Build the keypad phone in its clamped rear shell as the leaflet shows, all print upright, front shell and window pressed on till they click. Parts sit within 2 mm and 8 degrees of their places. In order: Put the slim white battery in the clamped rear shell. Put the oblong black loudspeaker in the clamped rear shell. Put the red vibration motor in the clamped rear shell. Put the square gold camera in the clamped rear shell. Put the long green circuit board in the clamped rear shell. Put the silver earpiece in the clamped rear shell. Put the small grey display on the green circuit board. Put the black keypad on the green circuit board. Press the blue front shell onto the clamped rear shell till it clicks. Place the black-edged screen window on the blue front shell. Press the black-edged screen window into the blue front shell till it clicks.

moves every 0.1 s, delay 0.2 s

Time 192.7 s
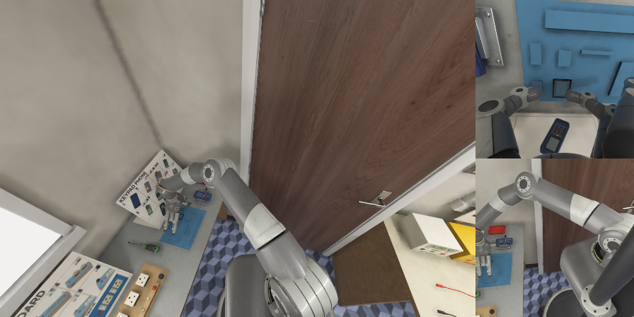C545 R408743365500600499474499403042t500463663i530625657m500528659r470622660e482613341

Rt500501499m500497499r500501499
R500500500t500506498i500498502m500487495r500497502
Rt500502500i500503498m500501501r500500499
R500500500m500504502r500501499
Rt500499500i500503497
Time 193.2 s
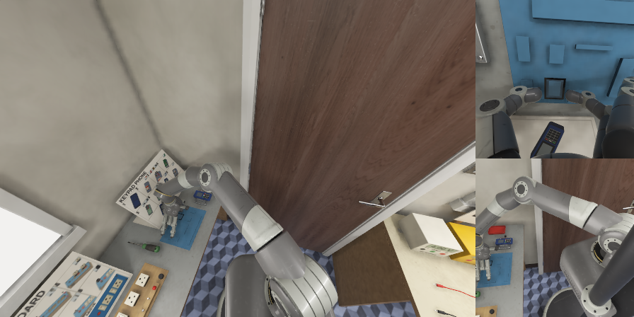C545 R406745363500600499474499403032t500468658i530622659m500523657r470622659e481615340

hold
Rm500501500
Ri500503497
R500502500
R500505500
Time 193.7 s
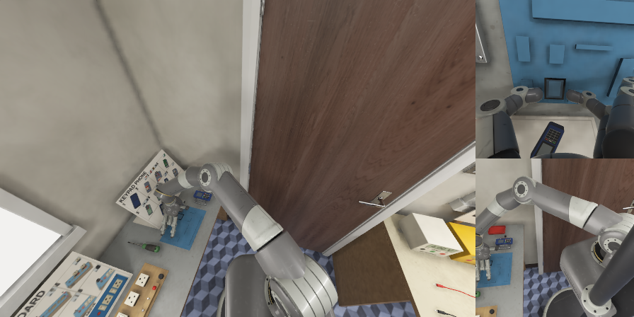C545 R406745363500600499474499403040t500467658i530622659m500530660r470625657e481615340

R500506500
R500505500
R501504500
hold
R500500500i500502498
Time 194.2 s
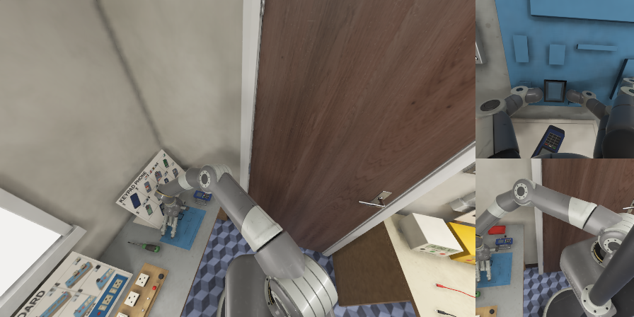C545 R406748363500600499474499403040t500467657i530623659m500530660r470625657e480618339

Ri500503497
Ri500502498
Rt500505501m500495500
hold
Rt500505500m500495500
Rt500501500m500499500
Rt500500499i500501499m500497499r500497502
Ri500498501r500494505
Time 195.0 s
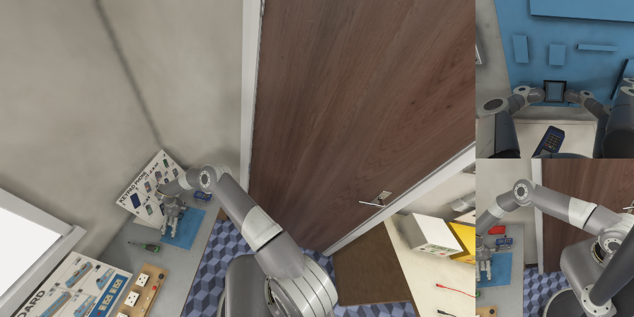C545 R406748363500600499474499403033t500470658i530622660m500526660r470623658e480618339

Rt500501499i500497503m500496498r500493506
Ri500497503m500497499r500494505
Rt500502500i500497502r500492506
Rm500498500
Ri500497502r500495504
Rt500502500r500497502
Rm500498499
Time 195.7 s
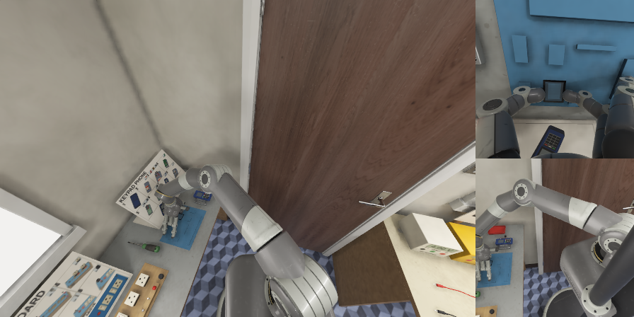C545 R406748363500600498474498403029t500471658i530618663m500524659r470613666e480618340

R501501501501500500500t500502499
Rt500502499
hold
R500501501
R500500501
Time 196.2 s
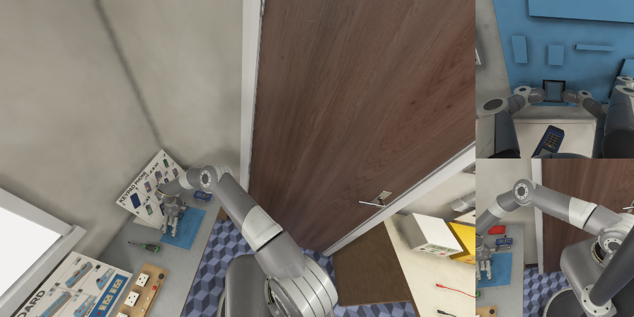C545 R406747363500600498474498403028t500472658i530616664m500523659r470611668e480618340

hold
hold
R501500501
R501498501
R500497501
R500495501
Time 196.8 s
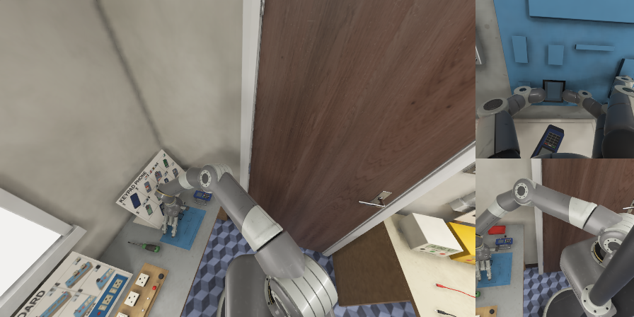C545 R406747363500600498474498403028t500472658i530614666m500523659r470611668e481617340

R500492500
R500493500
hold
R500499500
hold
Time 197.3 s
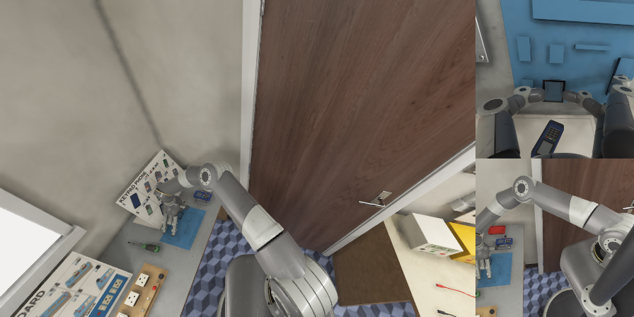C545 R406744363500600499474499403028t500472658i530612668m500523659r470611668e481614340

hold
R505493507
R511487515
R520485527
R527487536
R531492542
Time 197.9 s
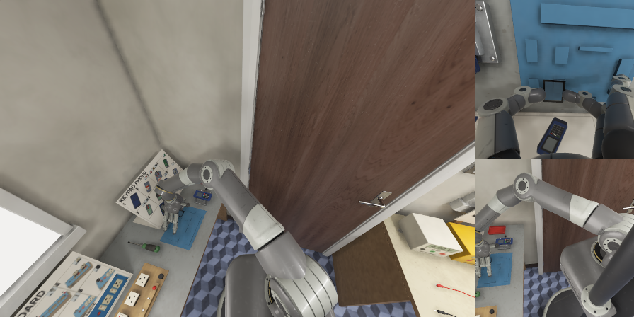C545 R411739370500600499474499403028t500472658i530612668m500523659r470611668e485611342

R532498543
R532502543
R530503540501500499500
R523504532e514513508
R515505522e509512505
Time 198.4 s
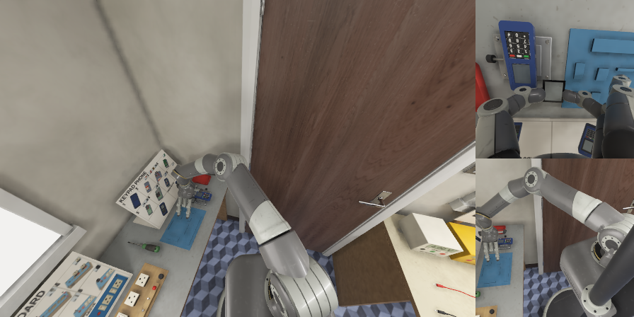C545 R428738393500600499474499403028t500472658i530612668m500523659r470611668e497613349

R509505511
R502501503
hold
hold
hold
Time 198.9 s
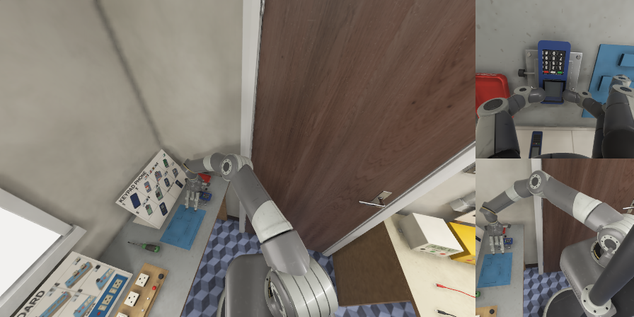C545 R433739399500600500474500403028t500472658i530612668m500523659r470611668e499616350

R501501500
R502502501
R502503502
R502502501
R501501500
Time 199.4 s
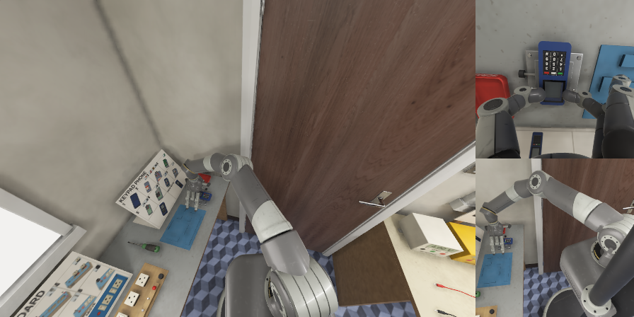C545 R433740400500600500474500403028t500472658i530612668m500523659r470611668e499617350

hold
hold
R500501500
hold
R500501500
R500501500
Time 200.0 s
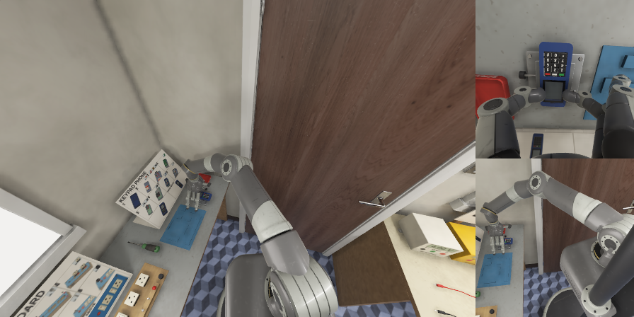C545 R433741400500600500474500403028t500472658i530612668m500523659r470611668e499617350

hold
R500500500
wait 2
Ri500503498m500499500r500501499
Rt500498500i500508494m500503500r500507495
Rt500494500i500507494m500507501r500512491
Rt500493501i500505496m500509501r500512491
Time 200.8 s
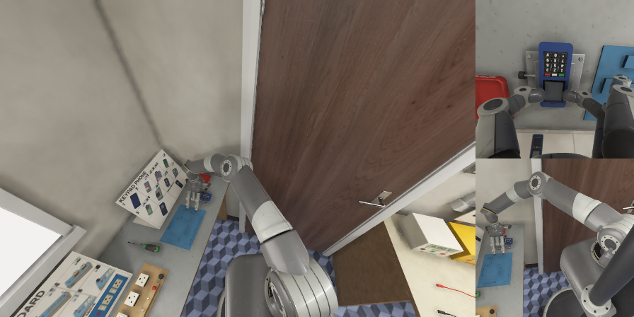C545 R433741400500600500474500403029t500472657i530615665m500524659r470614665e499618350

Rt500493501i500507494r500509493
Rt500497500i500507494m500505500
Rt500498500i500506495m500503500
Rm500501500
hold
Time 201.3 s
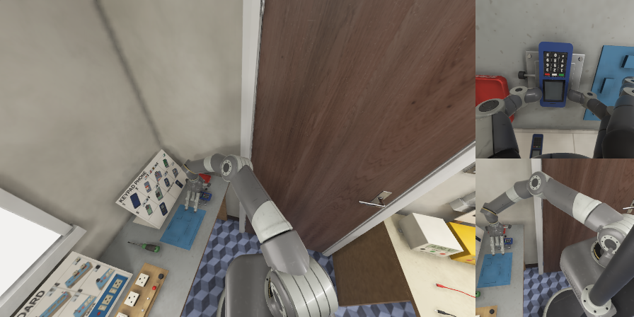C545 R433741400500600500474500403044t500466658i530623658m500533660r470625657e499618350

hold
R500496500
R500493500
R501495500
hold
R500500500
